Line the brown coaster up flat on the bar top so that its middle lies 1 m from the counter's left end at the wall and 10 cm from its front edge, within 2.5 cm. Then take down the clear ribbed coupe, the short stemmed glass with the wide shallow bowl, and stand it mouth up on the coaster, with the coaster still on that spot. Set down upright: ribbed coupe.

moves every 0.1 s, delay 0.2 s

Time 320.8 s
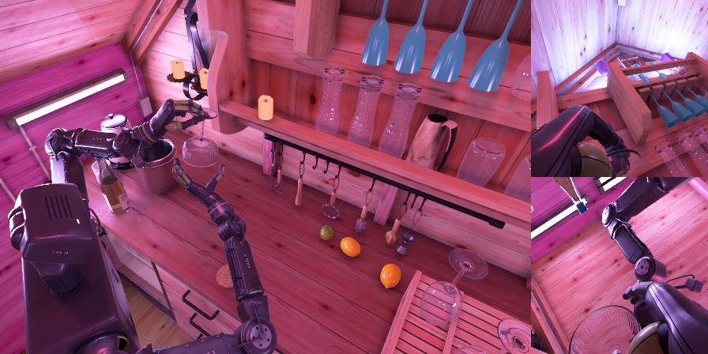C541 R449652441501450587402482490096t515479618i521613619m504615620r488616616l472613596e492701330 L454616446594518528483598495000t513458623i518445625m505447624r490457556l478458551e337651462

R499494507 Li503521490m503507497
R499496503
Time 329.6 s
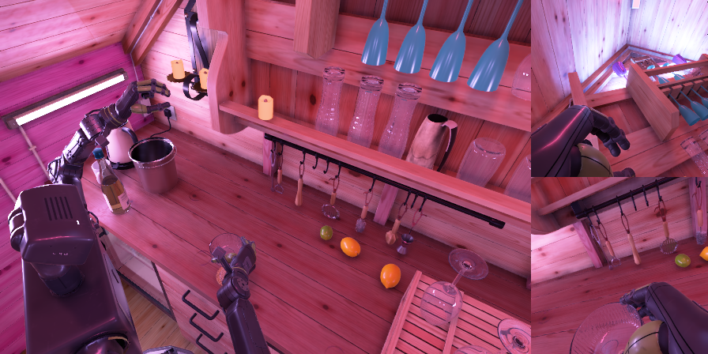C541 R471707401445554563575499566096t514492624i521605625m503602626r487598622l472598606e500676280 L427610460594518528483598495020t514471625i524436625m506436626r490460566l478461559e327679462

R500505499
R500504499t500521504m502490501
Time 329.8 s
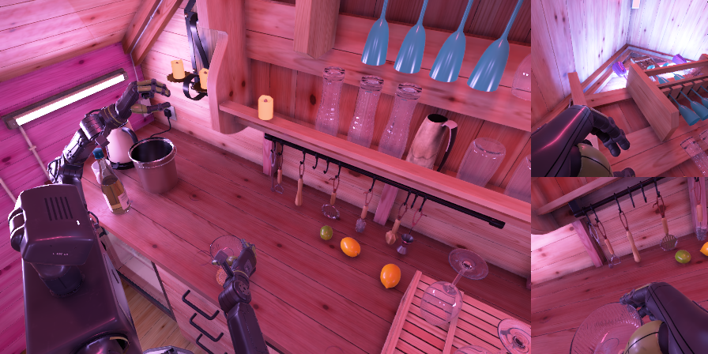C541 R471709400444552564575500566096t514492624i521605625m503602626r487598622l472598606e499679280 L427610460594518528483598495020t514471625i524436625m506436626r490460566l478461559e327679462

R500504499
hold
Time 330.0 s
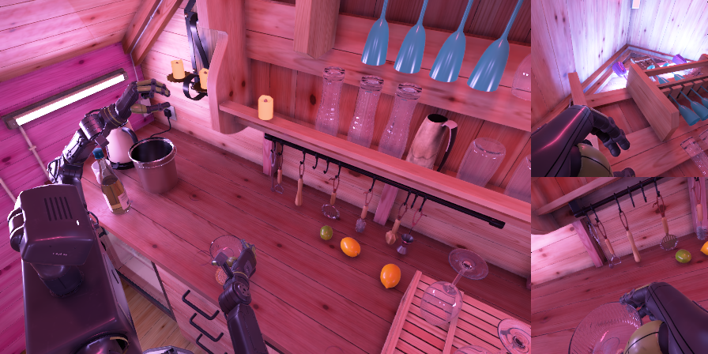C541 R471709400444552564575499566096t515492624i521605625m504602626r487598622l472598606e499680279 L427610460594518528483598495020t514471625i524436625m506436626r490460566l478461559e327679462

hold
Rt498515503i498492502m500493500
R501501499t499504501i499498501m500498500
